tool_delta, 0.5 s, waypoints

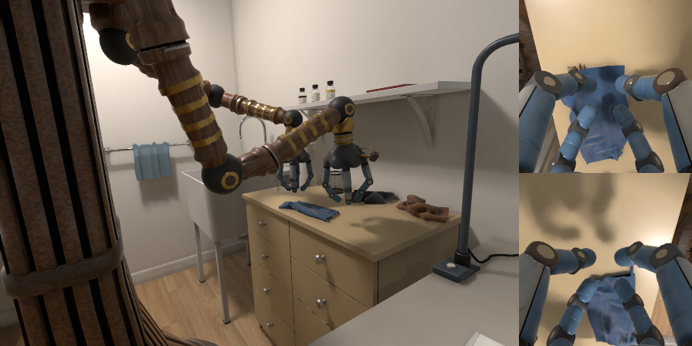R 274 254 835, 8 100 4, -96 6 26, 40, tips 0 -30 179, 29 0 179, 0 30 179, -30 0 179. L 136 272 1087, 0 100 0, 27 1 96, 39, tips 0 30 179, 28 0 179, 0 -28 179, -28 0 179. Base. Camera 494, -1 18 98, 100 7 0

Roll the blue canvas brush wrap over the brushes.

R477513504500500500499t500501499i499500499m500500500r500500499 L498502507500500500488t500496498i495500498m500505498r505500498 B501500500
